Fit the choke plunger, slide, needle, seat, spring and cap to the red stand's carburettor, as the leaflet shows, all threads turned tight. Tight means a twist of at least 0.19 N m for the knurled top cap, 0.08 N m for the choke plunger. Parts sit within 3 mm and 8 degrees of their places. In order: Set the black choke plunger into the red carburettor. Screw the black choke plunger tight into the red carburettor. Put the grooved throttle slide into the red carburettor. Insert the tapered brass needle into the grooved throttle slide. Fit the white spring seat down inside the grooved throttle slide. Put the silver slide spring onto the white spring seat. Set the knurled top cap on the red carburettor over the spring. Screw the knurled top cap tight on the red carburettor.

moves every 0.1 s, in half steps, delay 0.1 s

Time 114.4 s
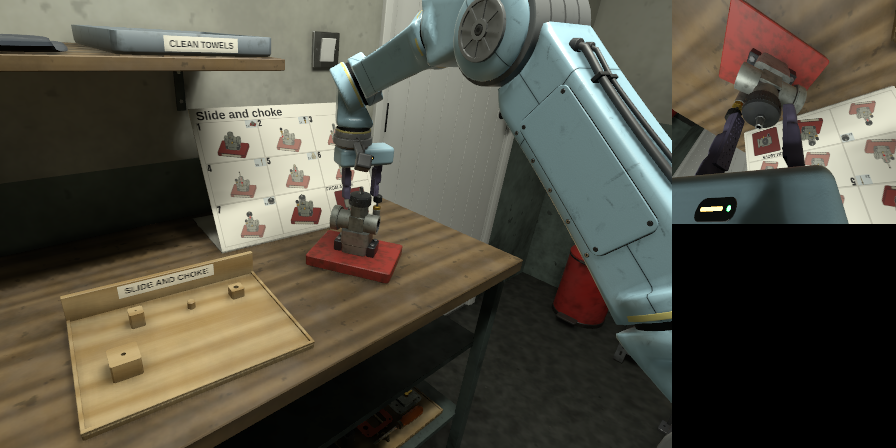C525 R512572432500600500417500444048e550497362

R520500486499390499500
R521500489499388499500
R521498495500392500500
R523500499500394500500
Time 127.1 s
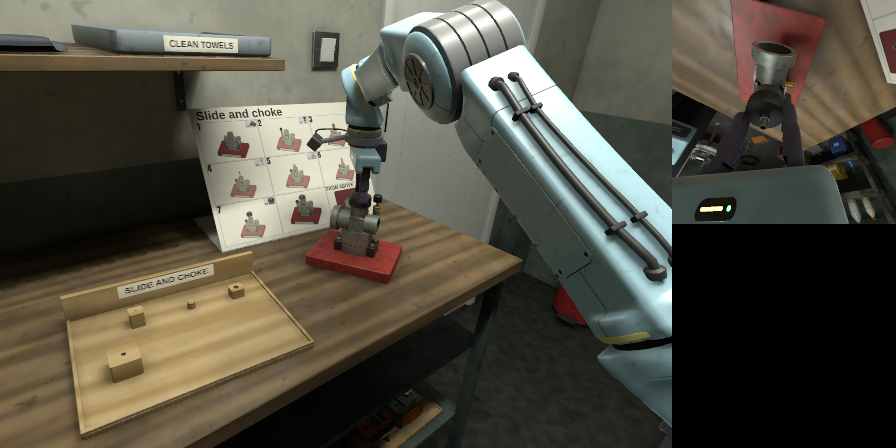C525 R518572440500600499513501599040e533507362

R515500492503606500500
R512500489503594500500
R509500490503580500500
R505498491501564499500
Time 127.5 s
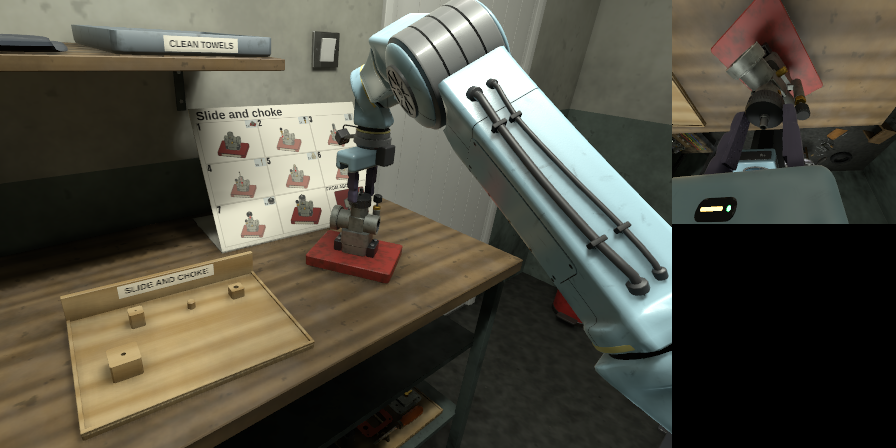C525 R521573438500600500577500564040e528507358

R504498493501554499500
R503498494500542500500
R501498496500530500500
hold
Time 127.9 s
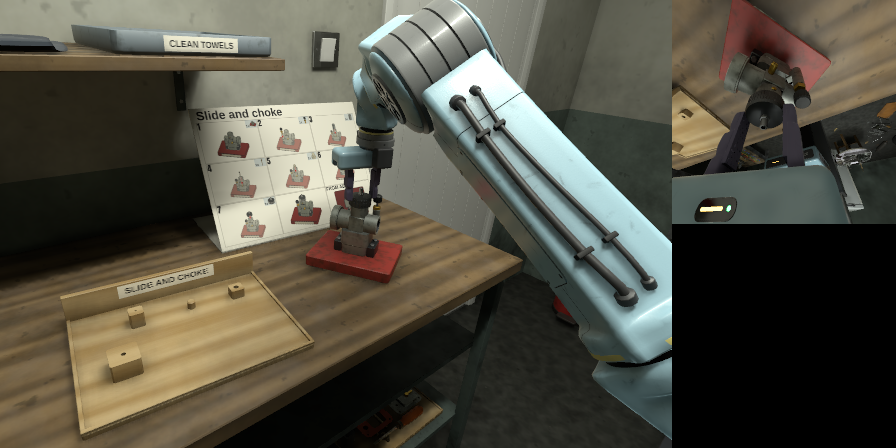C525 R522573437500600500594500533040e525508357

hold
R501498499501502501510
R501498499501502501508
R504494498500502500500
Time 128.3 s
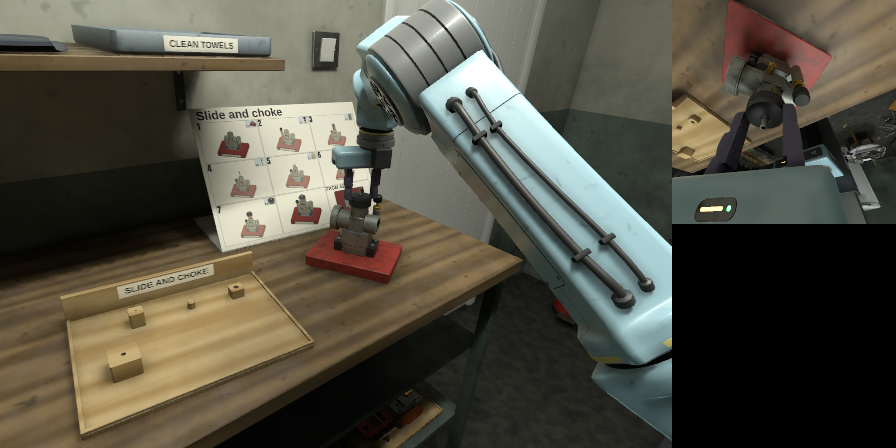C525 R522572437500600500596500530043e525508356

R503492500
R503482500
R503470500
R505456497
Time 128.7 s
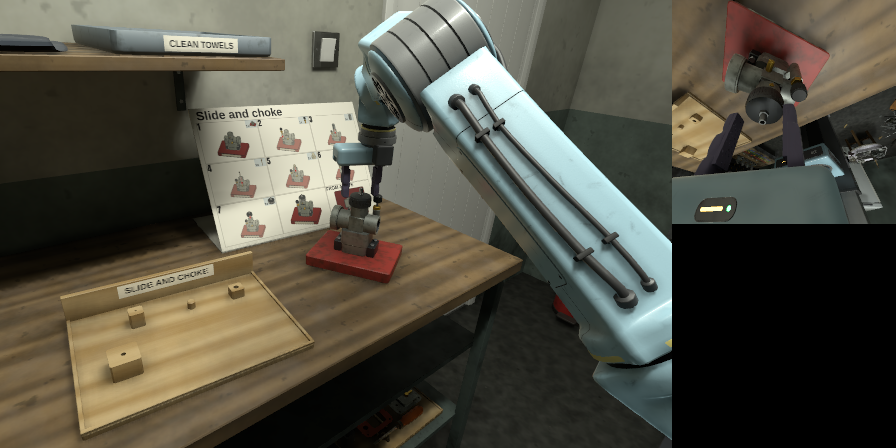C525 R523569437500600500596500529049e526506356

R508444491
R511436485
R512438484
R511450488
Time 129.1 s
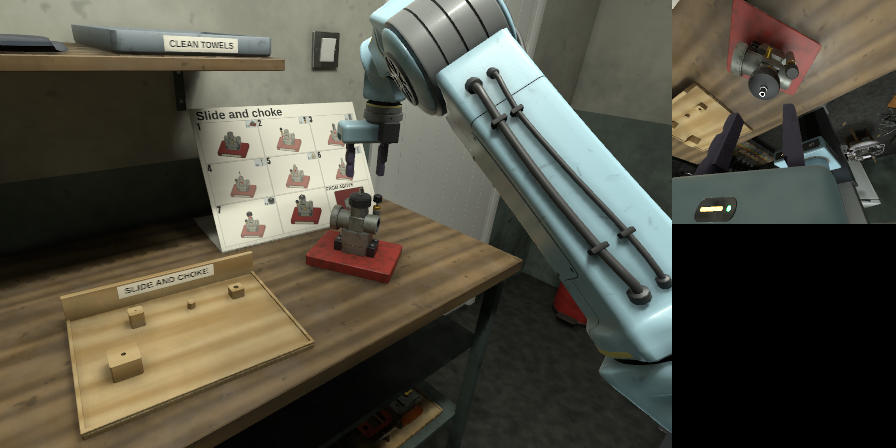C525 R525557434500600500596500529049e529501353

R508466491
R504484496
hold
hold
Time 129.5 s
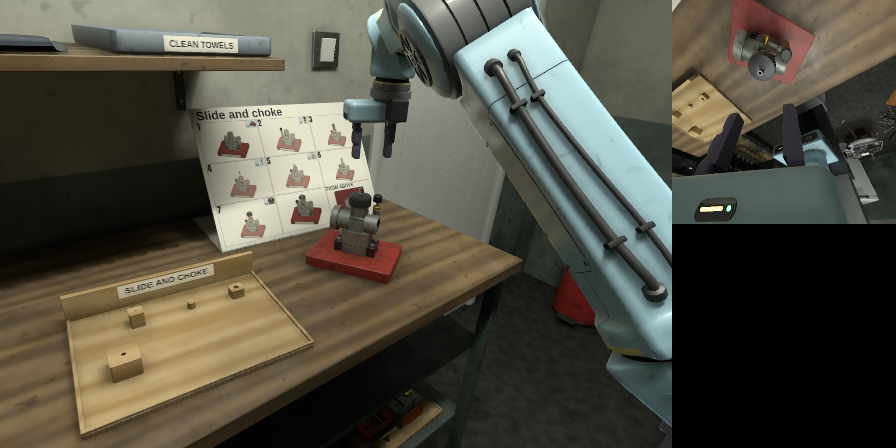C525 R526551433500600500596500529049e531498351

hold
hold
hold
hold
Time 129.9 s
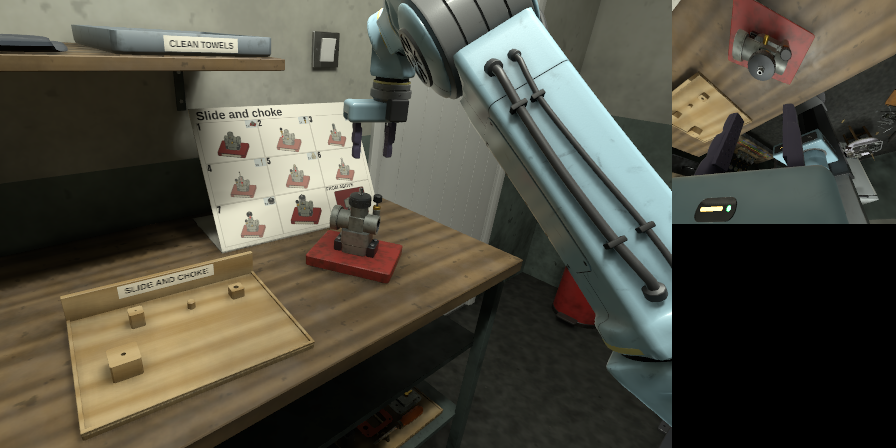C525 R526551433500600500596500529049e531499352

hold
hold
hold
hold
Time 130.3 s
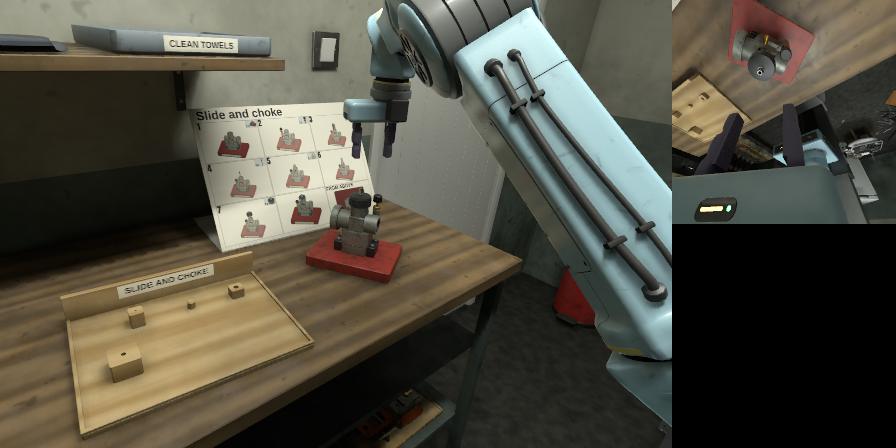C525 R526551433500600500596500529049e531499352

done
